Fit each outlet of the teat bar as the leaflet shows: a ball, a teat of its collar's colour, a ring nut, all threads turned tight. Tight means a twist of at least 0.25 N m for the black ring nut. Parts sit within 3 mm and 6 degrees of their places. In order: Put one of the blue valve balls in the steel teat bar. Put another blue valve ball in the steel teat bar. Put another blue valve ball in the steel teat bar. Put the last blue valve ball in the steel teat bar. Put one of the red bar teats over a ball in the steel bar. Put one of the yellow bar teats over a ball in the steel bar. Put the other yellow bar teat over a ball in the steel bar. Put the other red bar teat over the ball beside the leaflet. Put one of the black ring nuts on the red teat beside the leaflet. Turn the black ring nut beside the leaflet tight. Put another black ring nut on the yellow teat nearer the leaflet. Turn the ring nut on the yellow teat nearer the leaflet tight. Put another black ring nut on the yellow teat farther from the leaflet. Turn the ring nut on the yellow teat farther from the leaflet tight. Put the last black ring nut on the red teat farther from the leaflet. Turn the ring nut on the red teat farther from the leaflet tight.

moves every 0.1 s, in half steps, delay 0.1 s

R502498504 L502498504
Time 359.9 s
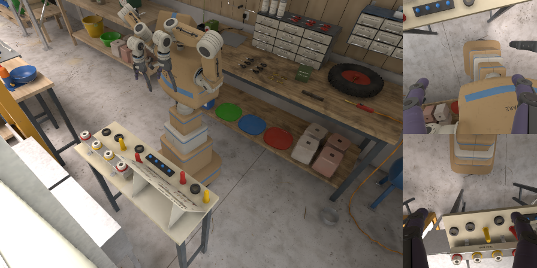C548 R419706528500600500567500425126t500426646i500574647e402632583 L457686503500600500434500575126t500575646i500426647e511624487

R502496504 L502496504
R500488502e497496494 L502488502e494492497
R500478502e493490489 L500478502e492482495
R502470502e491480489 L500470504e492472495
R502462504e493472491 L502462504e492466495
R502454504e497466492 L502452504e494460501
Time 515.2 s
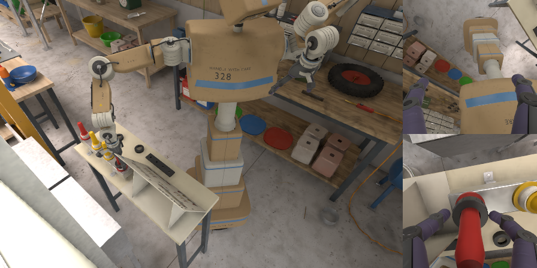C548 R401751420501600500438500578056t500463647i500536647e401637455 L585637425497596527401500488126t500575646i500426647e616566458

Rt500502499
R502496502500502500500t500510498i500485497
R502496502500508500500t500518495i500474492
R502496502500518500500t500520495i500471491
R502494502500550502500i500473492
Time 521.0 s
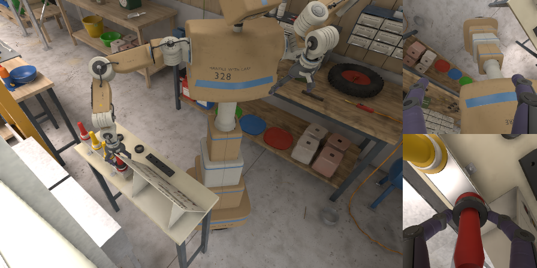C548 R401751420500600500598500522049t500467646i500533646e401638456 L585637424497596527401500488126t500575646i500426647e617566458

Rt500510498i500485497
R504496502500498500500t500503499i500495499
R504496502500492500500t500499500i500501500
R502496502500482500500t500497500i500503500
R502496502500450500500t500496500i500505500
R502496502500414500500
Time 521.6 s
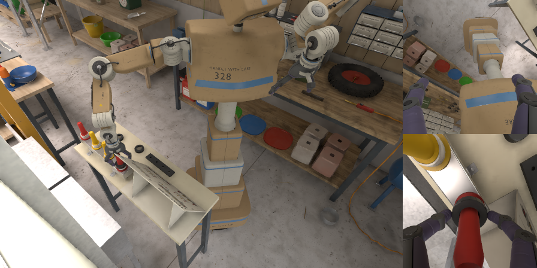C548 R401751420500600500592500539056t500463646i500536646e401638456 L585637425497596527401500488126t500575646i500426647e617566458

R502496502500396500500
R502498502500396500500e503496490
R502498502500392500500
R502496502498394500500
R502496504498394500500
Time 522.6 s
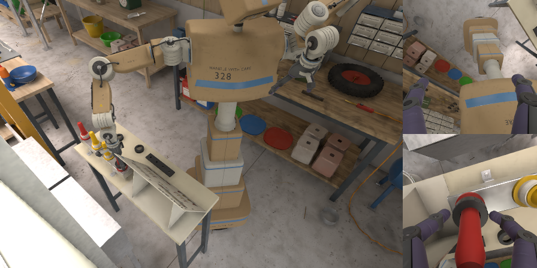C548 R401751420500600500439500579060t500461646i500538646e401637455 L585637424497596527401500488126t500575646i500426647e617566458

hold
hold
R502496504500502500500t500505500i500495500
hold
R502498502500502500500t500505500i500495500
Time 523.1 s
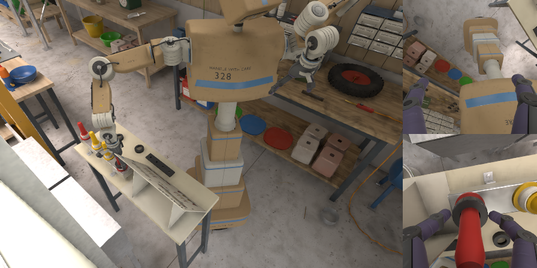C548 R401751421500600500438500578054t500464646i500535647e401637455 L585637425497596527401500488126t500575646i500426647e617566458

R502498502500504500500t500501500i500499500
R502496502500506500500t500510498i500485497
R502496502500516500500t500519495i500471492
R502496502500552500500t500524493i500465488
R504496502498586502500t500521494i500469490
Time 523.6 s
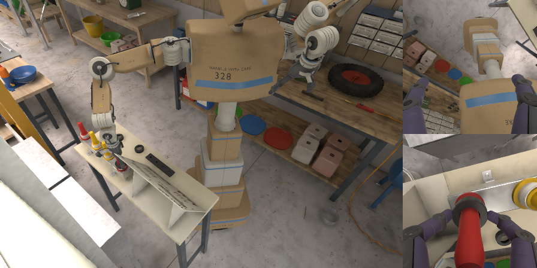C548 R401751421501600501453500588049t500467645i500533646e401637455 L585637424497596527401500488126t500575646i500426647e617566458

R504496502498604502500t500520495i500471491
R502496502500604500500t500518496i500474493e501500494
R502496502500604498500t500517496i500476493
R504496502500606500500t500516497i500477494
R504496502500606500500t500515497i500478495
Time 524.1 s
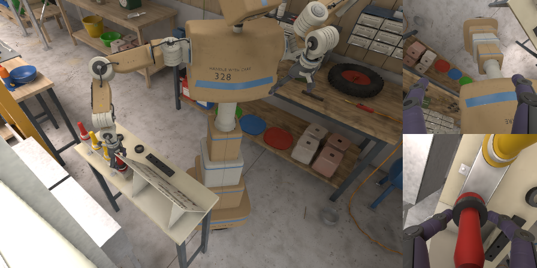C548 R401751420500600500545500589049t500467646i500533646e401637456 L585637424497596527401500488126t500575646i500426647e616566458

R504496502500608500500t500514497i500479495
R502498502500608500500i500480495
R502498502500600500500t500514497
R504496502500562500500i500481495
R504496502500522500500t500513497i500481496
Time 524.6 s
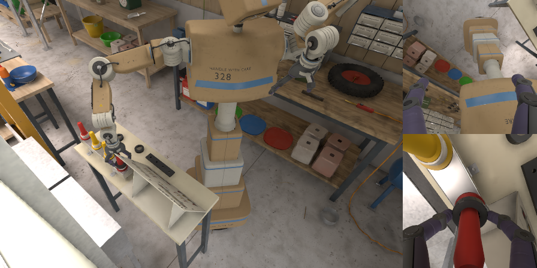C548 R401751420500600500597500526049t500467646i500533646e401638456 L586637425497596527401500488126t500575646i500426647e616566458

hold
hold
Rt500510498i500486497
R502496502500498500500t500504499i500495499
R502496502500494500500t500499500i500501500
R502496502500482500500t500497500i500503500
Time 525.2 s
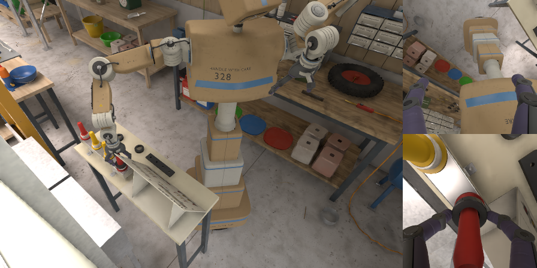C548 R401751421500600500597500523051t500465646i500533646e401638456 L585637425497596527401500488126t500575646i500426647e616566458

R502496502500448500500t500496500i500504500
R502498502500414500500
R502498502498398500500i500503500e503494492
R502496502498392500500
R502496502500394500500
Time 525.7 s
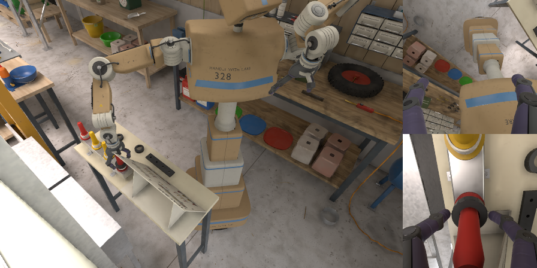C548 R401751420501600500564500577060t500461646i500538646e401638456 L585637425497596527401500488126t500575646i500426647e616566458

R502496502500392502500
R502496502500392500500
R502496504500396500500
R502496502500394500500
R502496502498402500500
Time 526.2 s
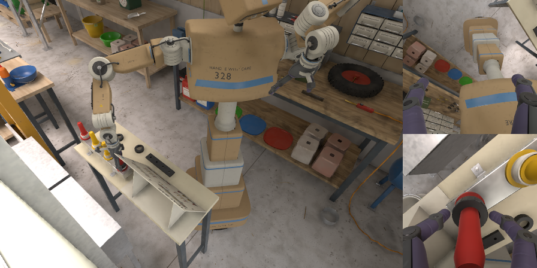C548 R401751421500600500461500592060t500461646i500538646e401637455 L585637425497596527401500488126t500575646i500426647e617566458

R502496502498438500500
hold
hold
hold
Rt500505500i500495500
hold
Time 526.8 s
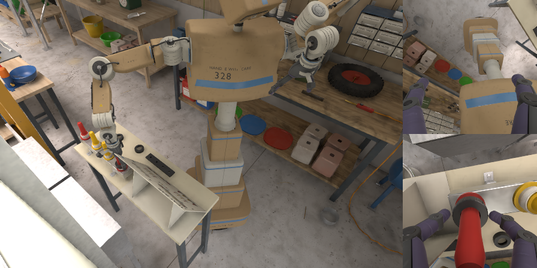C548 R401751420501600500438501578060t500461646i500538646e401637455 L585637425497596527401500488126t500575646i500426647e617566458

Rt500505500i500495500
R502498502500502500500t500501500i500499500
R502498502500508500500t500509498i500486497
R502496502500518500500t500518495i500472492
R502496502500550500500t500523493i500466488
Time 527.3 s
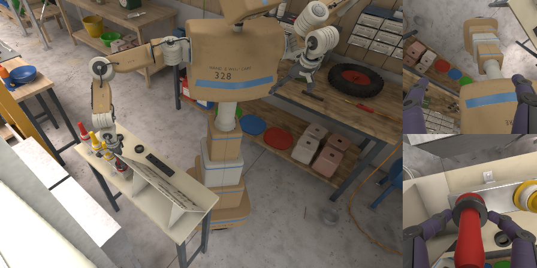C548 R401751421501600500443500582050t500467645i500533646e401637455 L585637424497596527401500488126t500575646i500426647e617566458

R502496502500586500500t500521494i500469490
R504496502500604502500t500521495i500470491
R504496502500606502500t500519495i500472492
R502496502500608500500t500518496i500474493
R502496502500604500500t500517496i500475493e501500494
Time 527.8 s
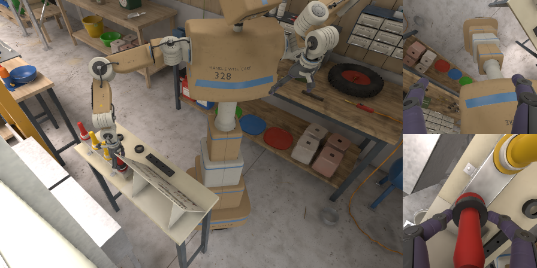C548 R401751420500600500518500598049t500467645i500533646e401638456 L585637424497596527401500488126t500575646i500426647e617566458

R504496502500606500500t500516497i500476494
R504496502500606500500
R504496502500608500500i500477494
R502496502500598500500t500516497i500478495
R502496502500564500500t500515497i500479495
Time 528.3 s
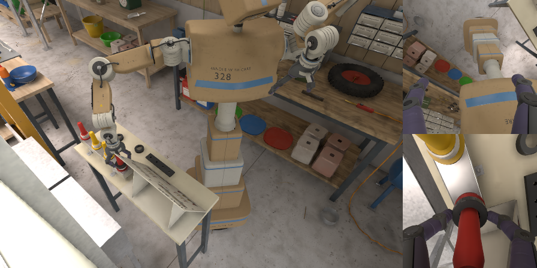C548 R401751420500600500592500540049t500467646i500533646e401638456 L585637425497596527401501488126t500575646i500426647e616566458

hold
Rt500514497i500480496
hold
Rt500510498i500485497
Rt500503499i500495499
Rt500499500i500501500
R504496502500494500500t500497500i500503500
R502496502500482500500t500496500i500504500
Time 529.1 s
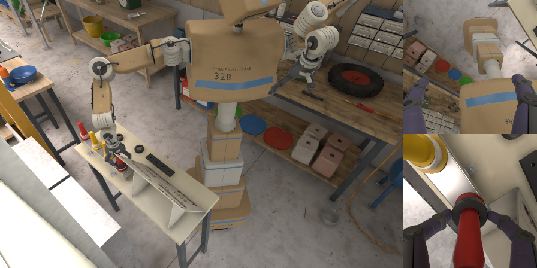C548 R401751420500600500597500523052t500465646i500534647e401638456 L585637425497596527401500488126t500575646i500426647e616566458

R502498502500450500500
R502498502500414500500
R502496502498398500500
R502496502498394500500i500501500e501496492
R502496502500394500500
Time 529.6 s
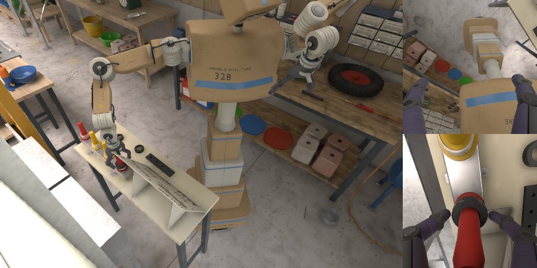C548 R401752420500600500571500571059t500461646i500538647e401638456 L585637424497596527401500488126t500575646i500426647e616566458

R502496502500392500500
R502496502500394500500
R502496502500394500500
R502496504500394500500
R502496504500402500500
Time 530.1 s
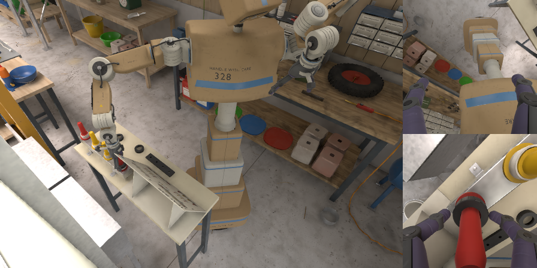C548 R401751420501600500471500596060t500461646i500538646e401637455 L585637424497596527401500488126t500575646i500426647e616566458

R502496502498436500500
R502496500498478500500
R502496502
hold
Rt500505500i500495500
hold
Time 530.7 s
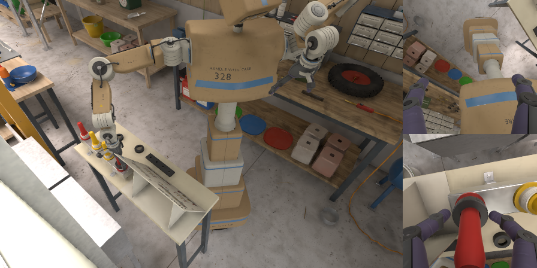C548 R401751420501600500438501578060t500462646i500538646e401637455 L585637425497596527401500488126t500575646i500426647e616566458

Rt500505500i500495500
R502496502500502500500t500504499i500494499
Rt500513497i500479495
R502498502500506502500t500522494i500467490
R502496502500518502500t500523494i500467489
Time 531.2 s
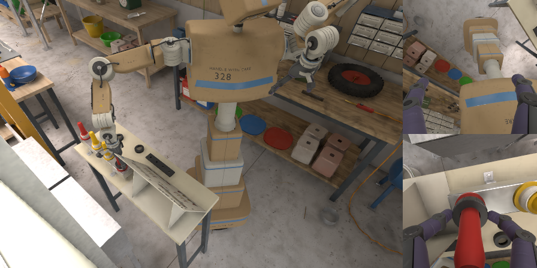C548 R401751421501600500439500579050t500466646i500533646e401637455 L585637424497596527401500488126t500575646i500426647e616566458

R504496502500552500500t500522494i500469490
R502496502500586500500t500519495i500472492
R502496502500602500500t500517496i500474493
R502496502500604500500t500516496i500476494
R504496502500606500500t500515497i500477495
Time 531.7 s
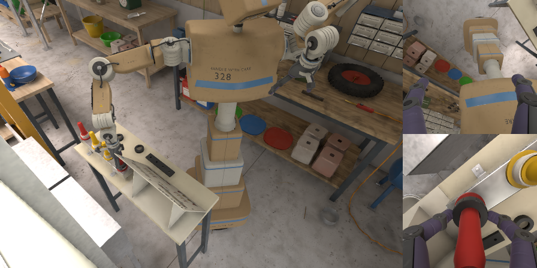C548 R401752420500600500489500599049t500467646i500533646e401638455 L585637424497596527401501488126t500575646i500426647e616566458

R504496502500608500500t500514497i500478495
R504496502500606500500i500479495
R504496502500606500500t500514497
R504496502500606500500i500480495e503498492
R504498502500598500500t500513497i500481495
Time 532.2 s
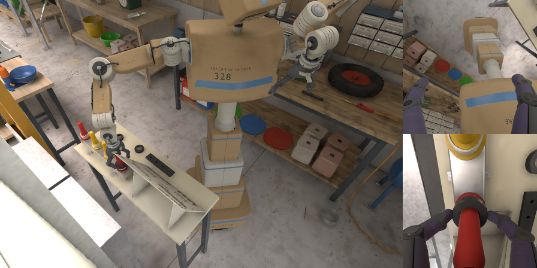C548 R401752420500600500577500564050t500467646i500533647e401638456 L585637424497596527401501488126t500575646i500426647e616566458

R504496502500562500500
R504496502500524500500
hold
hold
Rt500511498i500485497
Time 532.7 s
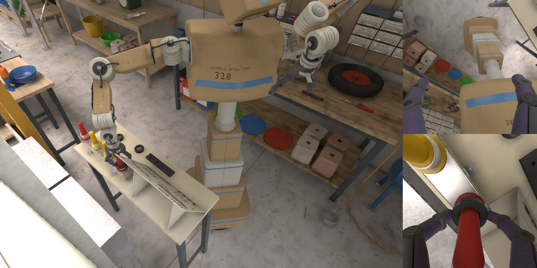C548 R401752420500600500598500522050t500466646i500533646e401638456 L585637425497596527401500488126t500575646i500426647e617566458

R502496502500498500500t500504499i500495499
R502496502500492500500t500499500i500501500
R502496502500482500500t500497500i500503500
R502496502500450500500t500496500i500504500
R502498502500414500500
R502498502500396500500
